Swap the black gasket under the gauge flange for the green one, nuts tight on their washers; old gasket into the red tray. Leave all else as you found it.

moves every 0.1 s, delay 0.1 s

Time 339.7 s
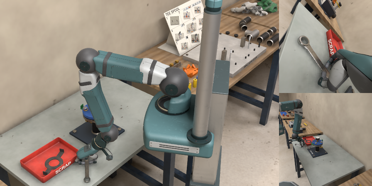C534 R440833606497596527401500489007t518530607i518559608m506545565e452695603

R498471501
R492461503504496501500
R485455506507492502500
R475463511513487503500
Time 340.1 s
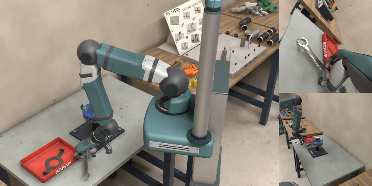C534 R439822607496595529401500486007t518530607i518559608m506545563e455683602

R468476514516484504500
R470486513515486504500
R479490509511491503500
R491494505506495502500
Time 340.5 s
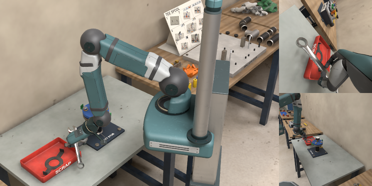C534 R427810612484588546405500468007t518530607i518559608m506545563e458674602

hold
R500500500500500500500
hold
R500500500
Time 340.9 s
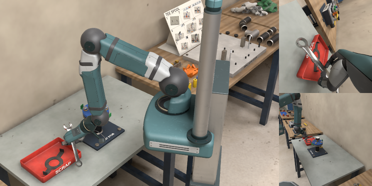C534 R425808613481585549407500464007t518530607i518559608m506545563e458673602

hold
hold
R500507500501499500500
R500515500502498501500t498503497i501495498
R501520500
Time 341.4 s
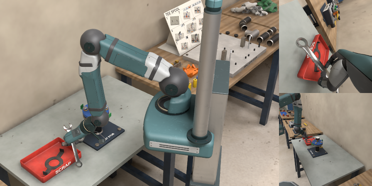C534 R425810613481585550407501463007t518530607i518559608m506545563e458674602

R501519500501499501500
R500516500
R500513499
R500512499
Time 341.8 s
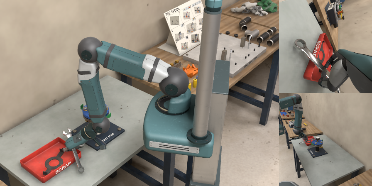C534 R425818614479583551408500462007t517530607i518560608m506545563e455683603

R501512500
R500512500
R500511500
R500507500
